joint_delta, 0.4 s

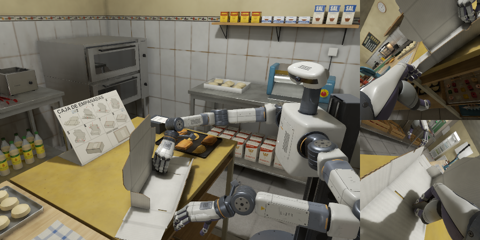R joints 82 8 -73 55 93 -58 -45, 687 77 898, 23 7 -97, 13 99 11, 0, tips 14 35 123, 22 47 125, 5 47 125, -12 47 121, -27 48 109. L joints 77 88 -80 108 73 -34 20, 561 428 910, 30 -5 -95, -94 16 -31, 70, tips 15 -4 124, 21 -89 125, 4 -90 125, -13 -90 121, -28 -91 108. Torso joints 580. Base. Camera 574 1088 1568, 3 -92 -38, -100 -4 1

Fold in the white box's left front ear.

R489495498488502502488500t503525489i496485493m500493496r501497499 L540408477442464473537501t500500500i501501500m500499500r500500500l500500500 T499 B500500500
